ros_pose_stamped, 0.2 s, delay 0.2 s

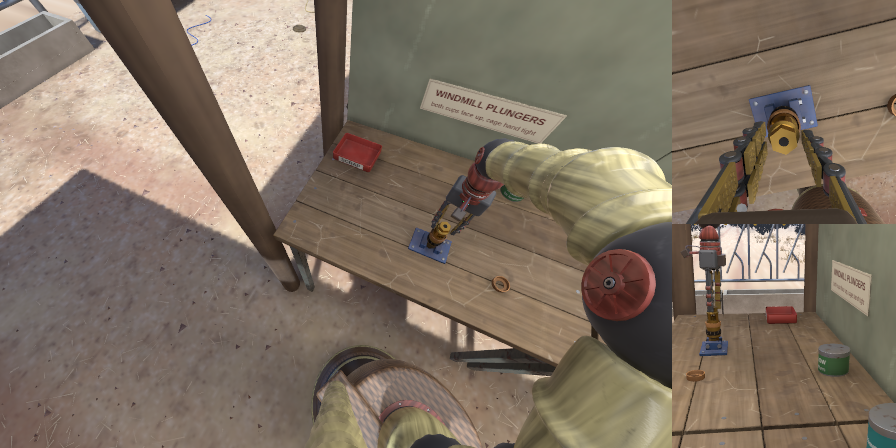R 497 304 1038, -1 0 -100, 24 -97 0, 43. Base. Camera 18 244 1715, 30 36 -88, 76 -65 0
pose: {position: {x: 0.4966, y: 0.3043, z: 1.0380}, orientation: {x: 0.992, y: 0.123, z: -0.006, w: 0.001}}
gripper: {position: 0.0433}
base: {forward: 0.0000, left: 0.0000, turn_left: 0.000}

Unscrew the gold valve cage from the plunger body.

pose: {position: {x: 0.4962, y: 0.3046, z: 1.0383}, orientation: {x: 0.934, y: -0.356, z: -0.004, w: 0.002}}
